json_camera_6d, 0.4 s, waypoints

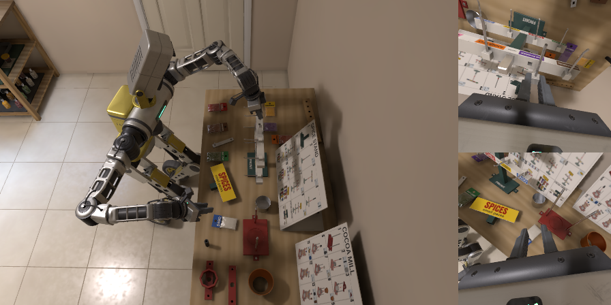R -85 218 1275, 70 7 71, 64 36 -67, 26. L 133 -164 1384, 32 53 79, -1 -83 56, 15. Base. Camera 1402, -4 -54 -84
{"right": {"position": [-0.085, 0.218, 1.275], "rotation": [0.303, -0.929, -0.211, 0.644, 0.363, -0.673], "gripper": 0.026}, "left": {"position": [0.133, -0.164, 1.384], "rotation": [-0.948, 0.186, 0.258, -0.010, -0.828, 0.560], "gripper": 0.015}, "base": [0.000, 0.000, 0.000]}

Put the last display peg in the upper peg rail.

{"right": {"position": [-0.085, 0.218, 1.275], "rotation": [0.303, -0.929, -0.212, 0.644, 0.363, -0.673], "gripper": 0.026}, "left": {"position": [0.132, -0.146, 1.383], "rotation": [-0.955, 0.145, 0.257, 0.018, -0.842, 0.539], "gripper": 0.000}, "base": [0.000, 0.000, 0.000]}
